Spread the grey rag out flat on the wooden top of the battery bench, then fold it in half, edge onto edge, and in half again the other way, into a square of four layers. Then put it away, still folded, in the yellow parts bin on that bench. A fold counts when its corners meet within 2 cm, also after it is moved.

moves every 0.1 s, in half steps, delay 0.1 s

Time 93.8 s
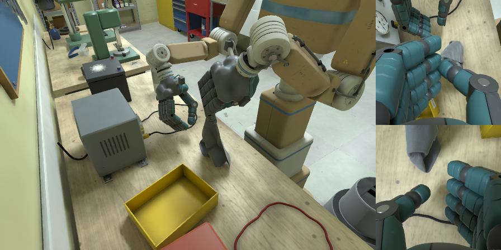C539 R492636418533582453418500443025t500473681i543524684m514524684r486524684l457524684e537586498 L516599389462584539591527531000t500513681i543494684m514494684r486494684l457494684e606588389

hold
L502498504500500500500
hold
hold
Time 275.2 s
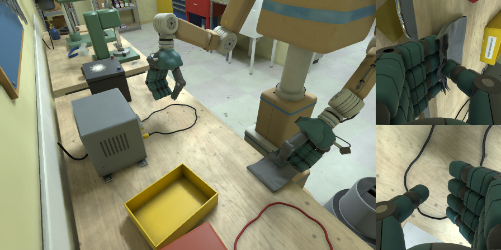C539 R475622451495597474413509549030t500471680i543526683m514526683r486526683l457526683e539589513 L575649376430564468444423470000t500519681i543494684m514494684r486494684l457494684e679581451

L489464493503504490500t500495498i500503499m500503499r500503499l500503499
L487460491505506486500t500493496i500505498m500505498r500505498l500505498
L487462489507506483500t500491496
L489468491505504486500i500505498m500505498r500505498l500505498
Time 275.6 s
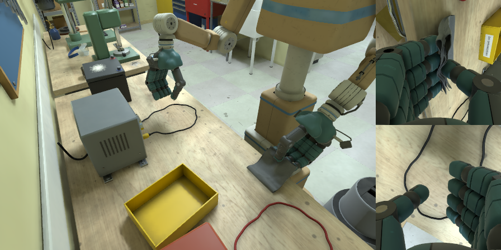C539 R475622451495597474413509549030t500471680i543526683m514526683r486526683l457526683e539589513 L573642374434570473437429469000t500518681i543494684m514494684r486494684l457494684e677582448

L494478494503502492500
hold
hold
hold
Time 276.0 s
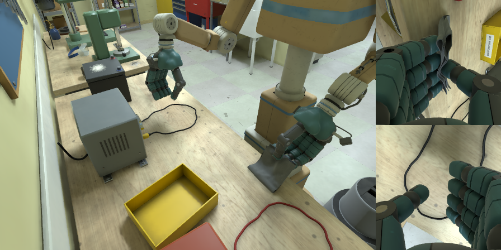C539 R475622451495597474413509549030t500471680i543526683m514526683r486526683l457526683e539589513 L571639373438575475432433469000t500518681i543495684m514495684r486495684l457495684e675585444

hold
L496490496500502496500
L487480493501504492500
L477464488501508484500
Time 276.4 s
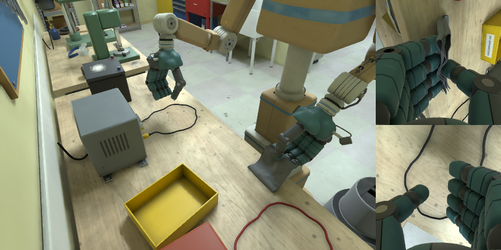C539 R475622451495597474413509549030t500471680i543526683m514526683r486526683l457526683e539589513 L570638373439576476431435469000t500518681i543495684m514495684r486495684l457495684e675586443

L469452482502510478500
L462444479504510476500
L458442477504510476500
L450440476500510480500
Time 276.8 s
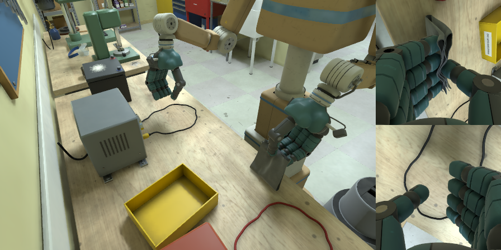C539 R475622451495597474413509549030t500471680i543526683m514526683r486526683l457526683e539589513 L563629369450585482420447473000t500518681i543495684m514495684r486495684l457495684e665593429

L442440474499508486500
L438444475499508490500
L434448473499508492500
L426452472497510492500
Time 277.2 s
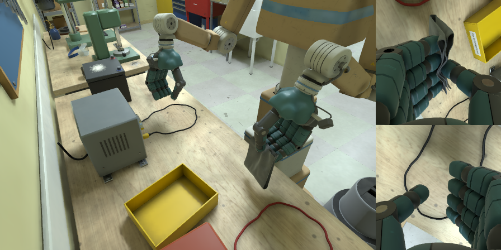C539 R475622451495597474413509549030t500471680i543526683m514526683r486526683l457526683e539589513 L551617364458589485413455479000t500518681i543495684m514495684r486495684l457495684e646597410

L417458468495512492500
L411464469493514490500
L409468469493516488500
L409470469491522489500
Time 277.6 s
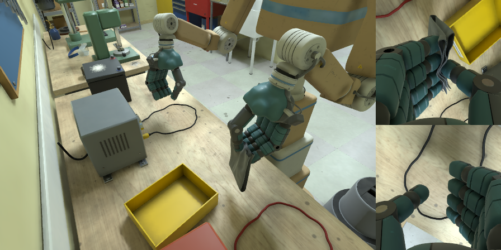C539 R475622451495597474413509549030t500471680i543526683m514526683r486526683l457526683e539590513 L532609357463592485408461488000t500518681i543495684m514495684r486495684l457495684e624595395

L411472467491528487500
L417476468492546481500
L421482470492566475500
L426486472490582471500
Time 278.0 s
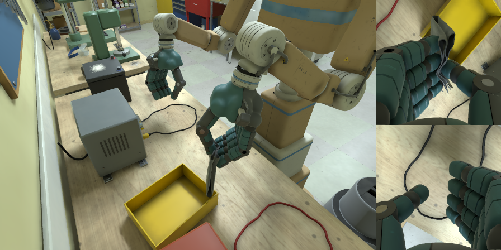C539 R475622451495597474413509549030t500471680i543526683m514526683r486526683l457526683e540590513 L513605350473596489405475517000t500518680i543495684m514495684r486495684l457495684e602585383

L430490475490592469500
L442490482490598473500
L459492487490600481500
L477496494491600489500
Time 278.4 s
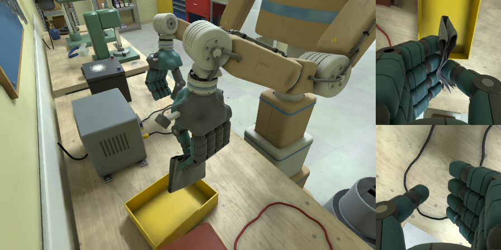C539 R475622451495597475413509549030t500471680i543526683m514526683r486526683l457526683e540590513 L499603345490599496435497576000t500518680i543495684m514495684r486495684l457495684e582568375

L488498497493600492500
L492498499494600494500
L492496497494602496500
L492498497496602494500
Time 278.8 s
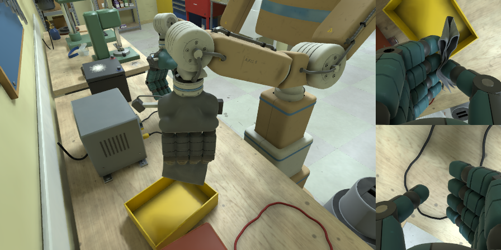C539 R475622451495597474413509549030t500471680i543526683m514526683r486526683l457526683e540590514 L495603344494600497504504600000t500518680i543495684m514495684r486495684l457495684e576561374

L492498497496602494500
L492498499496602496500
L494496498494602496500
L496496496494604496500
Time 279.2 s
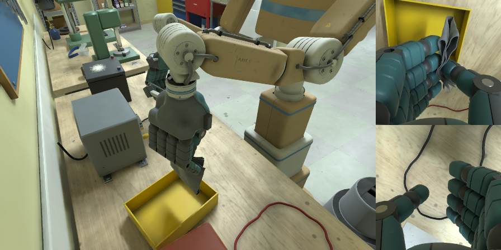C539 R475622451495597474413509549030t500471680i543526683m514526683r486526683l457526683e540590514 L493604343495600498572505569000t500518680i543495684m514495684r486495684l457495684e573558373

L496496498496602496500
L496494496496602498500
L494496496496602498500
L494498496494602498500
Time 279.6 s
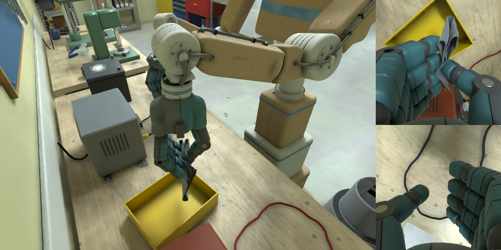C539 R475622451495597474413509549030t500471680i543526683m514526683r486526683l457526683e540590514 L491603342495600497600505500000t500518680i543495684m514495684r486495684l457495684e571555373

L494496496492602499500
L494496496490602499500
L492496495488602499500
L490498495486602499500
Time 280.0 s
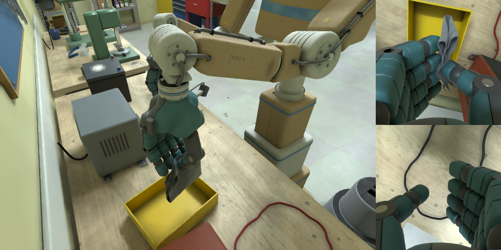C539 R475622451495597474413509549030t500471680i543526683m514526683r486526683l457526683e540590514 L489604341494600495572501431000t500518680i543495684m514495684r486495684l457495684e570554373

L487498493486600499500
L487498493486598499500
L485498489482598499500
L477504484476598502500
